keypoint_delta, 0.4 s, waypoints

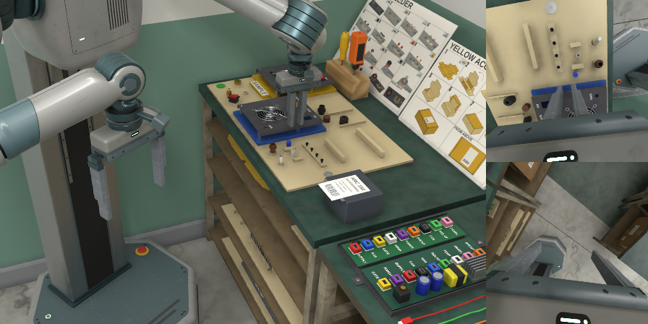R -207 728 939, 0 100 0, -64 0 -77, 128. L 171 948 1600, 0 100 0, -93 0 -37, 21. Base. Camera 1027, 1 57 82, 100 -1 0

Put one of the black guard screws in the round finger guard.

R500500500500500501500500501 L533524457501500501501500501 B500500500
